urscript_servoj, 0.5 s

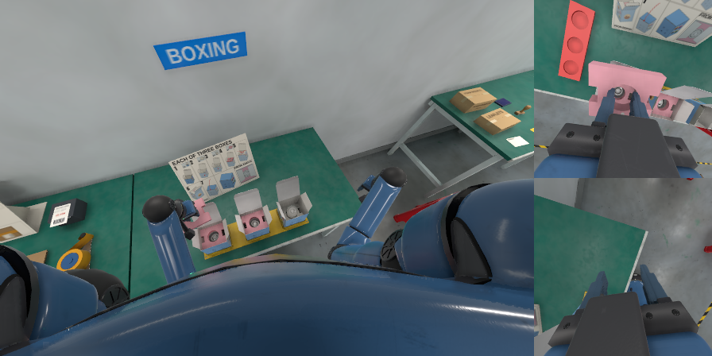R joints 43 3 110 0 -98 7, 384 -502 257, 18 -17 -97, -77 -64 -3, 60. L joints 12 -15 138 5 -110 10, 356 257 310, 24 -3 -97, 33 -94 11, 29. Torso joints 831. Base. Camera 97 -8 991, 50 -6 -87, -12 -99 0
servoj([0.7562, 0.0490, 1.9189, -0.0001, -1.7140, 0.1276]) # right
rq_move(93) # right
servoj([0.2096, -0.2644, 2.4085, 0.0801, -1.9155, 0.1778]) # left
rq_move(175) # left
set_torso([0.831])
set_base([0.000, 0.000, 0.0000])

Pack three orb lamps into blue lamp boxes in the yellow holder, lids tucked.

servoj([0.7566, 0.0501, 1.9170, 0.0008, -1.7137, 0.1273]) # right
servoj([-0.3729, -0.2008, 2.3278, -0.0751, -1.9127, 0.6531]) # left
rq_move(160) # left
set_base([0.000, 0.000, 0.0001])
